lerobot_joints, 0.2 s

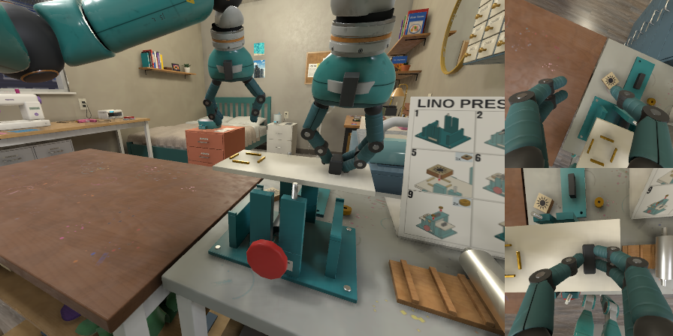R joints 96 3 -59 68 -120 87 -32, 487 204 178, 31 18 -93, 38 -93 -5, 11, tips 0 -14 144, 12 14 146, -12 15 146. L joints 49 76 -18 104 -119 102 -20, 503 461 221, 32 28 -90, 68 -74 1, 64, tips 0 41 145, 12 -40 147, -12 -40 147. Torso joints 473. Base. Head 46 19. Camera 173 67 268, 66 68 -32, 72 -70 0
{"right_j1.pos": 96.4, "right_j2.pos": 3.3, "right_j3.pos": -59.2, "right_j4.pos": 68.2, "right_j5.pos": -120.2, "right_j6.pos": 87.3, "right_j7.pos": -31.6, "right_grip.pos": 9, "right_thumb_x.pos": 0.0, "right_thumb_y.pos": -14.0, "right_thumb_z.pos": 144.4, "right_index_x.pos": 11.5, "right_index_y.pos": 14.2, "right_index_z.pos": 145.7, "right_middle_x.pos": -11.5, "right_middle_y.pos": 14.6, "right_middle_z.pos": 145.7, "left_j1.pos": 48.9, "left_j2.pos": 75.6, "left_j3.pos": -17.7, "left_j4.pos": 103.9, "left_j5.pos": -119.3, "left_j6.pos": 101.7, "left_j7.pos": -20.4, "left_grip.pos": 51, "left_thumb_x.pos": 0.0, "left_thumb_y.pos": 41.2, "left_thumb_z.pos": 145.0, "left_index_x.pos": 11.5, "left_index_y.pos": -40.1, "left_index_z.pos": 146.9, "left_middle_x.pos": -11.5, "left_middle_y.pos": -39.9, "left_middle_z.pos": 146.7, "t1.pos": 473.1, "forward.pos": 0.0, "left.pos": 0.0, "turn_left.pos": 0.0, "pan.pos": 45.8, "tilt.pos": 18.7}

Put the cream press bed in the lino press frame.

{"right_j1.pos": 93.9, "right_j2.pos": 3.5, "right_j3.pos": -61.1, "right_j4.pos": 69.8, "right_j5.pos": -122.3, "right_j6.pos": 84.9, "right_j7.pos": -30.3, "right_grip.pos": 0, "right_thumb_x.pos": 0.0, "right_thumb_y.pos": 18.7, "right_thumb_z.pos": 123.3, "right_index_x.pos": 11.5, "right_index_y.pos": -11.4, "right_index_z.pos": 132.7, "right_middle_x.pos": -11.5, "right_middle_y.pos": -11.5, "right_middle_z.pos": 132.7, "left_j1.pos": 48.8, "left_j2.pos": 75.6, "left_j3.pos": -17.7, "left_j4.pos": 103.9, "left_j5.pos": -119.3, "left_j6.pos": 101.7, "left_j7.pos": -20.4, "left_grip.pos": 51, "left_thumb_x.pos": 0.0, "left_thumb_y.pos": 41.2, "left_thumb_z.pos": 145.0, "left_index_x.pos": 11.5, "left_index_y.pos": -40.8, "left_index_z.pos": 147.0, "left_middle_x.pos": -11.5, "left_middle_y.pos": -40.4, "left_middle_z.pos": 146.7, "t1.pos": 473.2, "forward.pos": 0.1, "left.pos": 0.0, "turn_left.pos": 0.0, "pan.pos": 45.7, "tilt.pos": 18.7}
